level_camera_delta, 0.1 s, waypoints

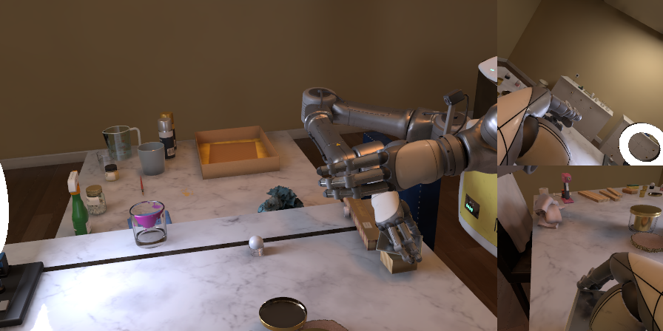R 361 635 1013, 54 82 -17, -39 7 -92, 93, tips 10 -4 134, 26 107 137, 7 104 136, -11 47 60. L 140 318 754, -79 30 54, 59 9 80, 104, tips 9 10 133, 25 -112 135, 6 -113 135, -11 -113 131. Camera 1619, -2 38 93, 100 5 0

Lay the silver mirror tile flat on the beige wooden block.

R500502502496493496486t495511501i499496501m500495500r500500500 L500500500500500500500
